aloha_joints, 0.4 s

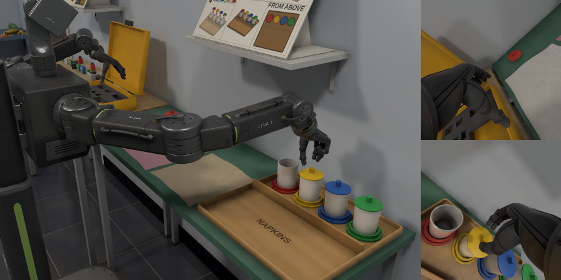R joints 95 70 -89 62 94 -60 -8, 585 -542 134, -1 0 -100, 100 0 -1, 35, tips 12 15 104, 20 64 105, 6 63 105, -9 34 55, -18 32 50. L joints 134 98 -111 124 81 -78 27, 415 403 182, 0 0 -100, -100 0 0, 81, tips 13 10 103, 18 -89 104, 3 -90 105, -11 -90 102, -24 -88 86. Torso joints 609. Base. Camera -230 -1193 645, 53 74 -41, 81 -59 0
[2.331, 1.713, -1.940, 2.158, 1.413, -1.368, 0.464, 1.00, 0.013, 0.010, 0.103, 0.018, -0.089, 0.104, 0.003, -0.090, 0.105, -0.011, -0.090, 0.102, -0.024, -0.088, 0.086, 1.665, 1.216, -1.554, 1.086, 1.641, -1.042, -0.146, 0.44, 0.012, 0.015, 0.104, 0.020, 0.064, 0.105, 0.006, 0.063, 0.105, -0.009, 0.034, 0.055, -0.018, 0.032, 0.050, 0.609, 0.000, 0.000, 0.000]

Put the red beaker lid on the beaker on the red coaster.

[2.332, 1.713, -1.940, 2.158, 1.414, -1.369, 0.464, 1.00, 0.013, 0.010, 0.103, 0.018, -0.089, 0.104, 0.003, -0.090, 0.105, -0.011, -0.090, 0.102, -0.024, -0.088, 0.086, 1.717, 1.240, -1.618, 1.372, 1.507, -1.034, 0.157, 0.44, 0.012, 0.015, 0.104, 0.020, 0.063, 0.105, 0.006, 0.063, 0.106, -0.009, 0.034, 0.054, -0.017, 0.032, 0.050, 0.608, 0.000, 0.000, 0.000]
